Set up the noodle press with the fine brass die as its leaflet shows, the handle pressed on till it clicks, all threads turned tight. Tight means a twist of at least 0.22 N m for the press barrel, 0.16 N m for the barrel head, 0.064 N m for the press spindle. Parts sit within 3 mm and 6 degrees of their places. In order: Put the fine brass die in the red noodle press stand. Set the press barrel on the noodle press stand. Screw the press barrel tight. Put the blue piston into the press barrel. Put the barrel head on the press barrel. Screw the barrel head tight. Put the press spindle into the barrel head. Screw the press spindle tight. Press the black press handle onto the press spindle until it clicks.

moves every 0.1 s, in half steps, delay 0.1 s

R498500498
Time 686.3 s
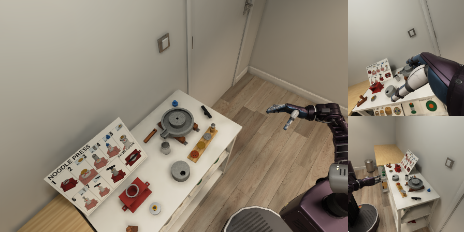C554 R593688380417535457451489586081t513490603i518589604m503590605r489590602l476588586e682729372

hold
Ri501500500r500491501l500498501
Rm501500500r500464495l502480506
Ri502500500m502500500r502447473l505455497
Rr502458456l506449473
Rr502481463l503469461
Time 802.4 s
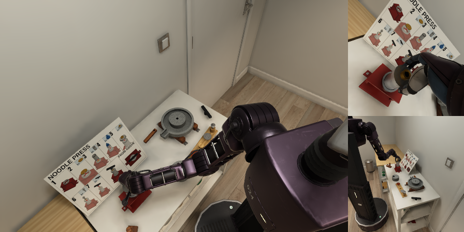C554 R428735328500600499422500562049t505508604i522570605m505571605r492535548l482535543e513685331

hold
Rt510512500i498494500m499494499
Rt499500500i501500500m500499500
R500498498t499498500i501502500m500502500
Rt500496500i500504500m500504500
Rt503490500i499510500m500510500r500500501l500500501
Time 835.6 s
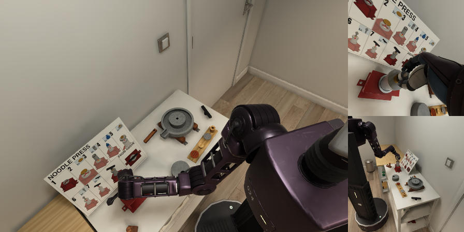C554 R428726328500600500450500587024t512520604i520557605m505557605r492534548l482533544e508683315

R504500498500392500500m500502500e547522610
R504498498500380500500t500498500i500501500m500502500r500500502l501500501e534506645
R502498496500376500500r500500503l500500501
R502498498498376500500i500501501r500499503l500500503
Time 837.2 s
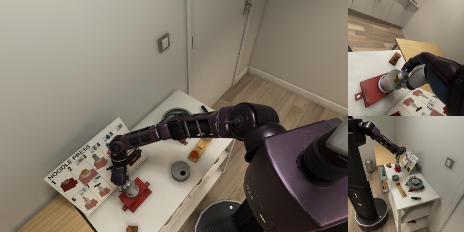C554 R428726328500600500488500401022t513521605i520556605m505556605r492534556l482533550e491664358

R502500500502542500500t501516496i499494499m500494498r500500497l501500498
R502502500502584500500t502520493i499491497m500491496e569530538
R504500498500614500500t502519494m500492497l500500498
R502500498500622502500t502519494i499490497m500491497r500500498l500500498
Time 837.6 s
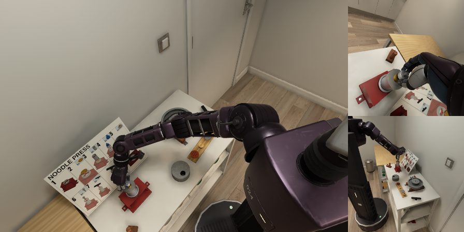C554 R428726328501600501464501407019t513524604i520556605m505555605r492534553l482533548e497666362

R502500496500622502500t502518494r500500498e575550486
R500500496500624502500r500500498l500500498
R500500496500626502500
R500500498500624502500m499490496r500500498l500501498
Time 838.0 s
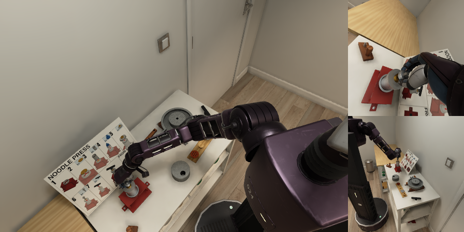C554 R428726328501600500404501471018t512524604i521555605m506555605r492534551l482533546e513679356

R500500498502624502500
R500500498502626500500r500500498l500501498
R500500498502624500500
R498500500502622500500t502515495i498493498m500493497r500501499e455490364
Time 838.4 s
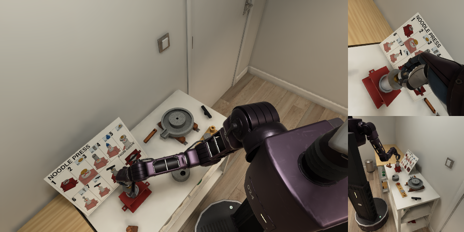C554 R428727328500600499413501550018t512524604i521555605m505555605r492534549l482534544e514685331

R500498500502602500500t501506498i499497499m500497499r500501500e453478370
R500498498502572498500t500500499i500502500m500502500r500500501l500500501e461472392
R502498498502526498500t500499500i501504500m500504500
R502498498504486498500t500497500i501506500m500506500e507504509
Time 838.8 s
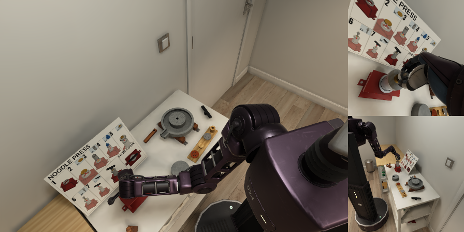C554 R428727328499600499454501589021t512521604i520555605m505555605r492534549l482535543e508682313

R502498500502438500500t501495500i500506500m500506500r500500502l500500501e536524569
R504500500500400500500l500500502e549528608
R504500498500378500500r500501504l501499504e549518635
R504500496500374500500r500500503
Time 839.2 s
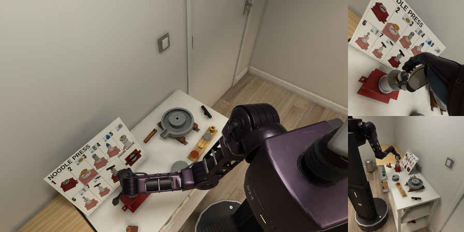C554 R428727328500600500429500570032t513517604i520562605m505562605r492534551l482535545e512685322

R502500496500374500500r499500503l500499502e510478649
R500498496498372500500l500500501
R502498498498372500500r500500502l500500501
R502498500496372500500l500500501e447428606
